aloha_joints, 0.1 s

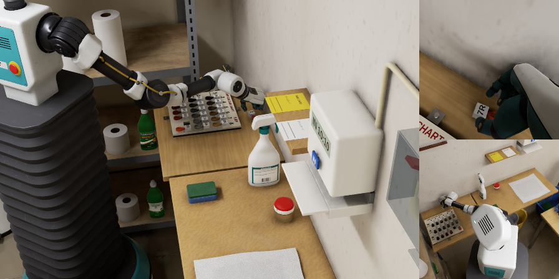R joints 25 31 54 25 -40 34, 559 -533 868, 26 23 -94, 73 -69 4, 22, tips 15 21 124, 15 73 126, 6 43 74, -9 41 66, -22 39 59. Torso joints 454. Base. Camera -1178 -1364 2092, 70 42 -58, 48 -88 -5
[0.442, 0.534, 0.945, 0.435, -0.701, 0.587, 0.23, 0.015, 0.021, 0.124, 0.015, 0.073, 0.126, 0.006, 0.043, 0.074, -0.009, 0.041, 0.066, -0.022, 0.039, 0.059, 0.454, 0.000, 0.000, 0.000]

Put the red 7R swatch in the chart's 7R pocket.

[0.450, 0.526, 0.920, 0.423, -0.681, 0.590, 0.23, 0.015, 0.021, 0.124, 0.015, 0.073, 0.126, 0.006, 0.043, 0.074, -0.010, 0.041, 0.065, -0.021, 0.039, 0.058, 0.454, 0.000, 0.000, 0.000]
